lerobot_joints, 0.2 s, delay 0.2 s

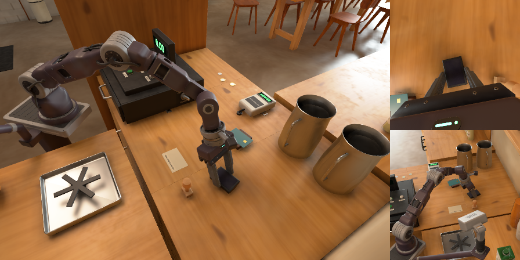R joints 0 62 7 64 -25 41 -130, 720 -54 21, 29 -17 -94, -49 -87 0, 55. Camera 725 -431 613, -18 67 -72, 96 26 1
{"j1.pos": -0.3, "j2.pos": 61.5, "j3.pos": 6.9, "j4.pos": 63.7, "j5.pos": -25.5, "j6.pos": 41.1, "j7.pos": -130.3, "grip.pos": 50}

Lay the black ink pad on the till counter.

{"j1.pos": -2.0, "j2.pos": 51.1, "j3.pos": 7.9, "j4.pos": 78.9, "j5.pos": -26.0, "j6.pos": 35.1, "j7.pos": -134.9, "grip.pos": 40}
